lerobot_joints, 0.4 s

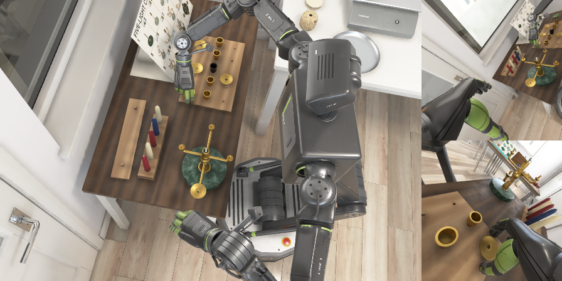R joints 79 64 -109 84 131 -57 -98, 411 -319 25, 0 0 -100, -10 99 0, 67, tips 15 6 124, 24 88 125, 7 88 125, -10 40 66, -21 39 60. L joints 73 79 -29 115 108 -94 0, 361 323 400, 0 0 -100, -76 64 0, 96, tips 15 12 123, 21 -106 124, 4 -106 125, -13 -107 122, -28 -104 102. Torso joints 405. Base. Camera 382 533 1448, -4 -41 -91, -100 -1 5
{"right_j1.pos": 78.6, "right_j2.pos": 64.1, "right_j3.pos": -109.0, "right_j4.pos": 84.3, "right_j5.pos": 130.8, "right_j6.pos": -57.3, "right_j7.pos": -97.6, "right_grip.pos": 70, "right_thumb_x.pos": 14.8, "right_thumb_y.pos": 5.5, "right_thumb_z.pos": 124.5, "right_index_x.pos": 23.7, "right_index_y.pos": 87.6, "right_index_z.pos": 125.4, "right_middle_x.pos": 6.5, "right_middle_y.pos": 87.9, "right_middle_z.pos": 125.4, "right_ring_x.pos": -9.8, "right_ring_y.pos": 39.9, "right_ring_z.pos": 66.4, "right_little_x.pos": -21.4, "right_little_y.pos": 38.6, "right_little_z.pos": 59.9, "left_j1.pos": 72.8, "left_j2.pos": 79.2, "left_j3.pos": -29.2, "left_j4.pos": 114.7, "left_j5.pos": 108.0, "left_j6.pos": -93.6, "left_j7.pos": 0.3, "left_grip.pos": 100, "left_thumb_x.pos": 15.1, "left_thumb_y.pos": 12.0, "left_thumb_z.pos": 123.1, "left_index_x.pos": 21.1, "left_index_y.pos": -105.7, "left_index_z.pos": 124.2, "left_middle_x.pos": 4.0, "left_middle_y.pos": -106.2, "left_middle_z.pos": 125.3, "left_ring_x.pos": -12.5, "left_ring_y.pos": -106.9, "left_ring_z.pos": 121.5, "left_little_x.pos": -28.1, "left_little_y.pos": -104.4, "left_little_z.pos": 102.2, "t1.pos": 405.3, "forward.pos": 0.0, "left.pos": 0.0, "turn_left.pos": 0.0}

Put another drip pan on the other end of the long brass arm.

{"right_j1.pos": 77.9, "right_j2.pos": 63.8, "right_j3.pos": -108.9, "right_j4.pos": 83.7, "right_j5.pos": 130.9, "right_j6.pos": -57.0, "right_j7.pos": -98.1, "right_grip.pos": 71, "right_thumb_x.pos": 15.0, "right_thumb_y.pos": 5.5, "right_thumb_z.pos": 124.4, "right_index_x.pos": 23.7, "right_index_y.pos": 87.8, "right_index_z.pos": 125.4, "right_middle_x.pos": 6.4, "right_middle_y.pos": 88.4, "right_middle_z.pos": 125.6, "right_ring_x.pos": -9.8, "right_ring_y.pos": 40.4, "right_ring_z.pos": 66.1, "right_little_x.pos": -21.0, "right_little_y.pos": 39.1, "right_little_z.pos": 59.5, "left_j1.pos": 72.8, "left_j2.pos": 79.1, "left_j3.pos": -29.3, "left_j4.pos": 114.6, "left_j5.pos": 108.0, "left_j6.pos": -93.6, "left_j7.pos": 0.3, "left_grip.pos": 100, "left_thumb_x.pos": 15.0, "left_thumb_y.pos": 12.0, "left_thumb_z.pos": 123.1, "left_index_x.pos": 21.1, "left_index_y.pos": -105.6, "left_index_z.pos": 124.2, "left_middle_x.pos": 4.0, "left_middle_y.pos": -106.2, "left_middle_z.pos": 125.3, "left_ring_x.pos": -12.6, "left_ring_y.pos": -106.9, "left_ring_z.pos": 121.5, "left_little_x.pos": -28.1, "left_little_y.pos": -104.4, "left_little_z.pos": 102.2, "t1.pos": 405.2, "forward.pos": 0.0, "left.pos": 0.0, "turn_left.pos": 0.0}
